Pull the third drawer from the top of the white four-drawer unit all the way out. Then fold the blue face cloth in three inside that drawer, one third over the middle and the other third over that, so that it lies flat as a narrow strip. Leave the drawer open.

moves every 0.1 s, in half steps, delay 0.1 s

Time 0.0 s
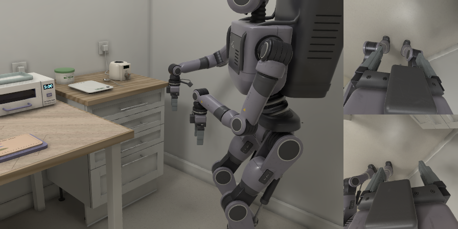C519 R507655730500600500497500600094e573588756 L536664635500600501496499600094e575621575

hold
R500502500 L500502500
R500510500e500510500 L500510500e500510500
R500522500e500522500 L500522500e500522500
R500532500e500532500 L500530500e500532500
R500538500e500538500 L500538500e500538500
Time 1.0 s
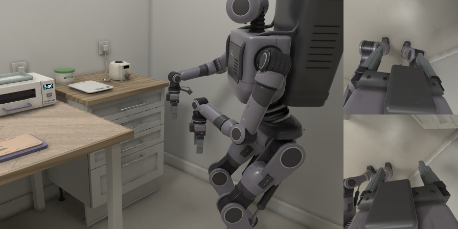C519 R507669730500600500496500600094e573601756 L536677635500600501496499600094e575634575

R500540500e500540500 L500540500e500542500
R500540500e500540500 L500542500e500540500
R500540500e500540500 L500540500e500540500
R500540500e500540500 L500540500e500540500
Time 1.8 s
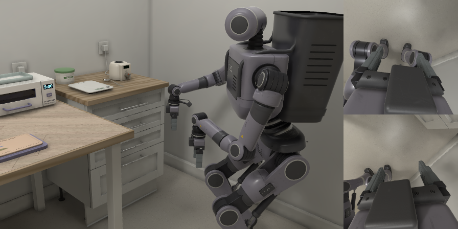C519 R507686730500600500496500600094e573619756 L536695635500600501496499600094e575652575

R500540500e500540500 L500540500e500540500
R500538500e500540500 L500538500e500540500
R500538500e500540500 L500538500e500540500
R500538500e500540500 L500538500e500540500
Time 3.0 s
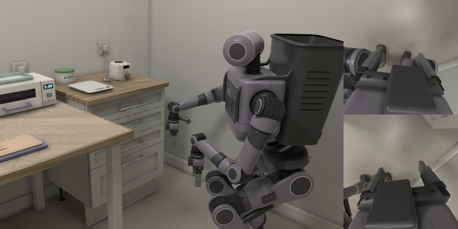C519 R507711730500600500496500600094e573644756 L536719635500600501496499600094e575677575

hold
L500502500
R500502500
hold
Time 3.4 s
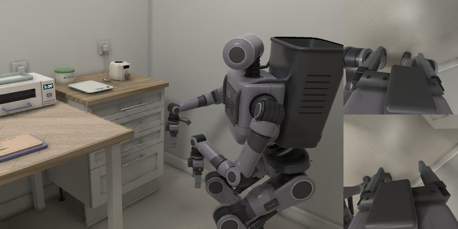C519 R507712730500600500496500600094e573644756 L536720635500600501496499600094e575678575

R500500500500500500460
R496500499502498502460 L500500496
R492500499504496503460 L501500490
R483498496509490509460 L502500482
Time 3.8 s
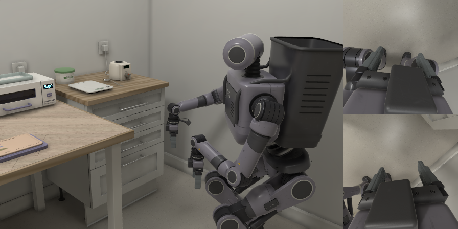C519 R506712729499600502495498600058e572645756 L536720634500600501496499600094e575678574

R473498493516484512477 L501502476
R465496490520480516500 L500502466
R463494491522478517500 L501500458
R463494491522478517500 L502500453
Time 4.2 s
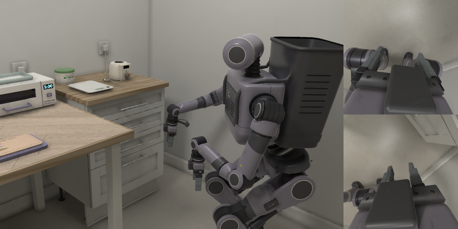C519 R500711728487598514482483597035e569647754 L536720627500600501496499600094e577679568

R461494491522478517500 L504500451
R461494491522478517500 L504500449
R461492491523478519500 L502500449
R462492489523476519500 L502502451
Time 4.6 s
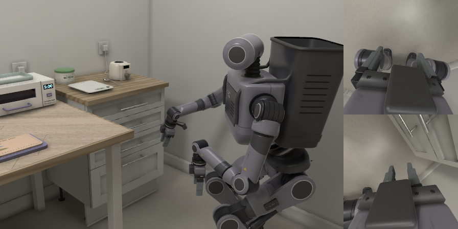C519 R491709726471592527470464589035e566649751 L537720616499600501496499600094e580679559

R462492489522478517500 L502502451
R462492489522478517500 L502500449
R460492489522478517500 L502500449
R460492489522478517500 L502500449
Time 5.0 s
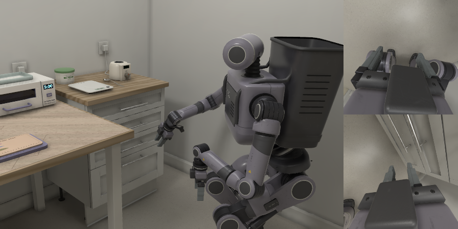C519 R483708723454582535462446575035e564651748 L537720606499600501496499600094e583678550

R462492487522478517500 L502500449
R462492487522478517500 L502500449
R462490487522478517500 L504502451
R462490487520478518500 L502502453
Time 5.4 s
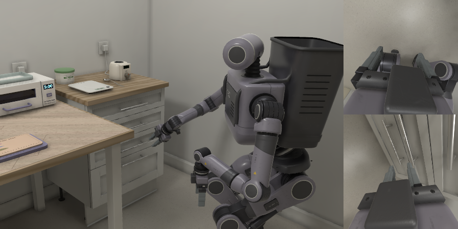C519 R473705720436566539459428556035e561653745 L538720593499600501496499600094e586675541

R462490485520476518500 L501500458
R466492486520478518500 L502500466
R472492487518482514500 L503500471
R479494493513488510500 L502500480
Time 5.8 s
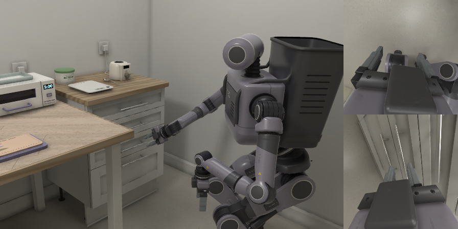C519 R467704717424553537460417538035e560654743 L538720586500600501496499600094e589673535

R487498496507494505500 L501500488
R496500499502498502500
L500500498
hold
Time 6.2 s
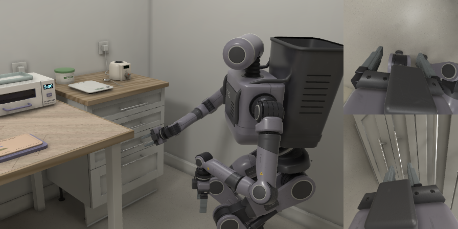C519 R466704717423551537461415536035e560655742 L538720585500600501496499600094e590672534

hold
R498502500
R483512508
R467524514500498502500
R456532520
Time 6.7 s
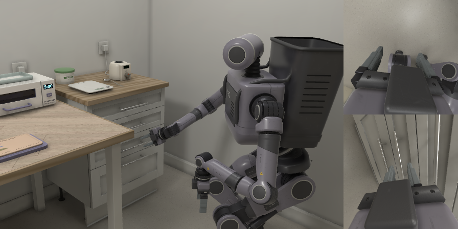C519 R462706719422551537461415536035e558655741 L538720585500600501496499600094e590672534

R454536520498498500500
R458530519
R466526516
R467520514
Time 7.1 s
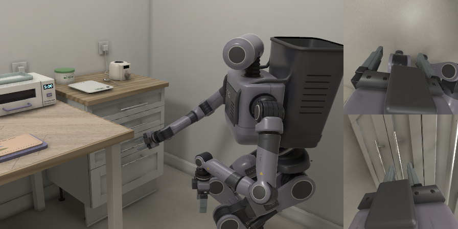C519 R453713723422551536461415536035e554657735 L538720585499600501496499600094e590672534

R469520514
R471518512
R477516511
R487510508
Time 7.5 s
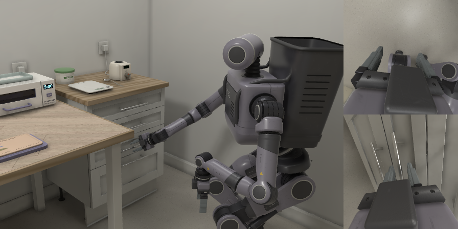C519 R447717726422551536461415536035e550657731 L538720585500600501496499600094e590672534

hold
hold
R500500500500500500465
hold
hold
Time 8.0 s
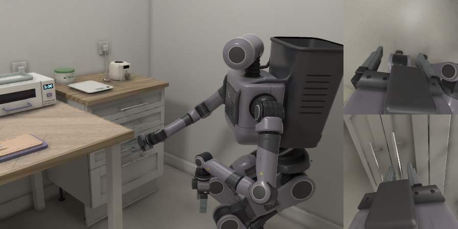C519 R446717726422551536461415536035e549657730 L538720585500600501496499600094e590672534

hold
hold
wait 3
R505496495500500500500
R516496486500500498500
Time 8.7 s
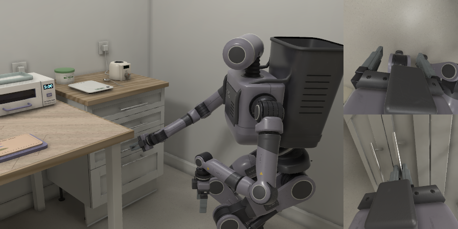C519 R447718726422552535461416536011e550658730 L538720585500600501496499600094e590672534

R535496470497500494500
R554498451493500491500
R573498435491500489500
R576498432490500487500
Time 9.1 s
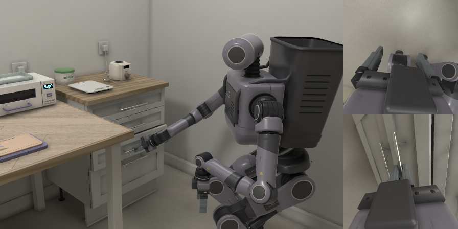C519 R456718717425557533457419540012e554659733 L538720585500600501496499600094e590672534

R573500435490500487500
R575500434490500487500
R576500432488500485500
R576502432488500485500
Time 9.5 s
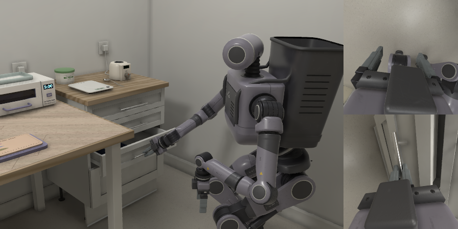C519 R471718703430565529450427546012e560661735 L538720585500600501496499600094e590672534

R577500434488500485500
R578502432488500485500
R577502434488500485500
R577502434488500485500
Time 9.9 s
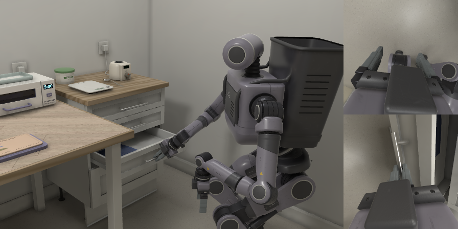C519 R487718689436574523444436552012e564665733 L538720585500600501496499600094e590672534

R578504434488500485500
R578504432488500485500
R578504432488500485500
R578506432488500485500
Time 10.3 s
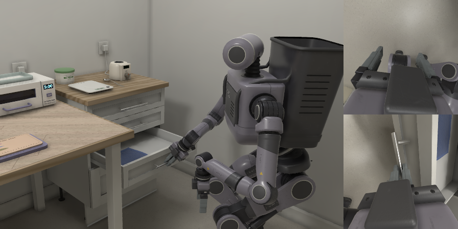C519 R502718674443581516438445557012e568669728 L538720585500600501496499600094e590672534

R573506439488500485500
R566506446490500487500
R551506457493500489500
R538506469493500491500
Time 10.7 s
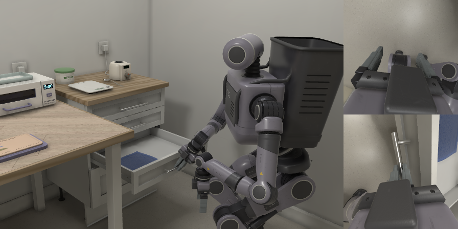C519 R515718663449585511435453560012e572673722 L538720585500600501496499600094e590672534

R524506483495500493500
hold
R508506497
hold
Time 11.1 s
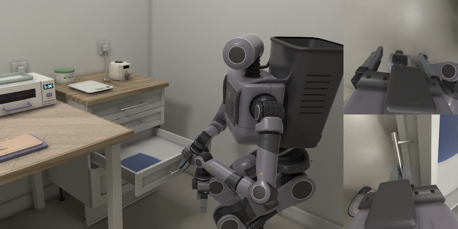C519 R517718661451586510434456561012e573674721 L538720585500600501496499600094e590672534

hold
R508506497
R511506495
R515506492
R515506490
R515506490
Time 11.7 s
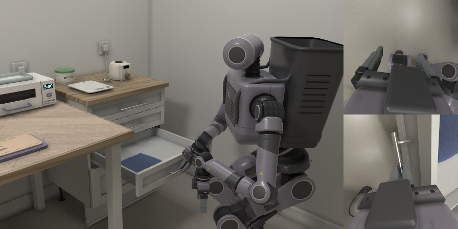C519 R519718659451586510434456561012e573674720 L538720585500600501496499600094e590672534

R515506492
R515506492
R515506492
R515506492
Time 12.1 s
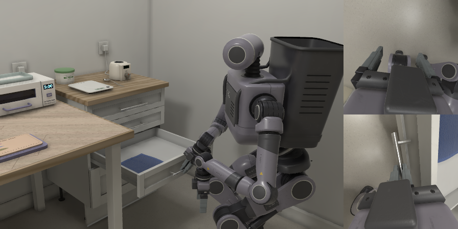C519 R520718658451586510434455561012e574675719 L538720585500600501496499600094e590672534

R517506490
R521506487
R500498500500500500500
hold
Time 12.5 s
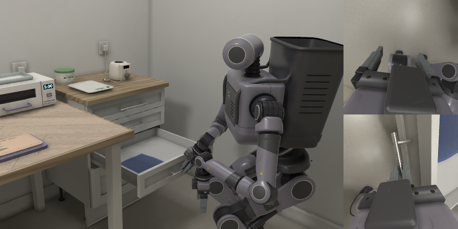C519 R520718658450586510434455561012e574675719 L538720585500600501496499600094e590672534

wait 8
R500500500500500500518
hold
hold
hold
hold
hold
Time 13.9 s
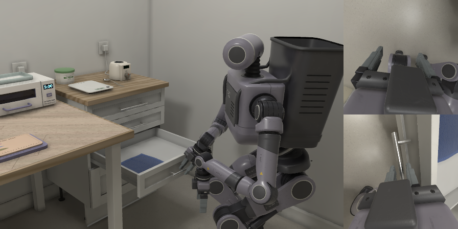C519 R520718658450586510434455561030e574675719 L538720585500600501496499600094e590672534

R500500500
R508484497
R516464496
R509442491498506496500
R494426485495514491500
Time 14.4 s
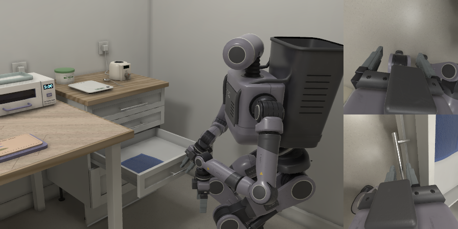C519 R523713657451586510434455561030e573675718 L538720585500600501496499600094e590672534

R473414481490522487500
R462410483490526485530e442496437
R449430498490526483500e401466480
R442454521490528481500e390442526
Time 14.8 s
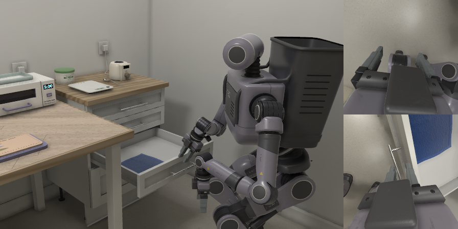C519 R516695653461591511441466574030e560673708 L538720585499600501496499600094e590672534

R435480544490532481500e428452535
R430496555488532481500e471474526
R431512561488530481500e489486522
R434520567488530483500
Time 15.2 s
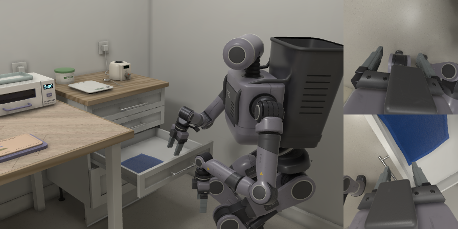C519 R502691663477597510457481588060e550666714 L538720585500600501496499600094e590672534

R436532568488530483500
R438540572488528483500
R443546574490526483500
R446546571490526485500
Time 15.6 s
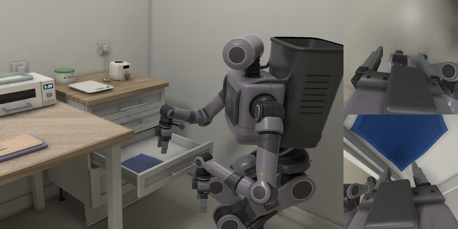C519 R489699678492600504475494597060e548663718 L538720585499600501496499600094e590672534

R456536556493522489500
R470524538495514493500
R486512518498508496500
R495504507
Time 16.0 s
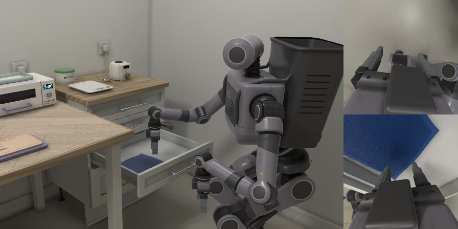C519 R481706689501600500489501599060e545661718 L538720585499600501496499600094e590672534

hold
hold
R498520498
R494542497
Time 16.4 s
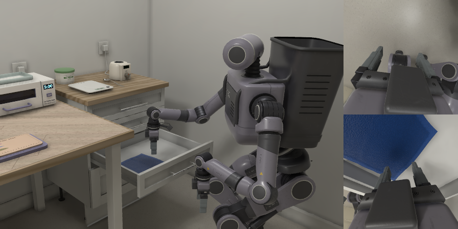C519 R480707689500600500489500599060e545661718 L538720585499600501496499600094e590672534

R491556495
R491556493500498502500
R493552495
R496542497
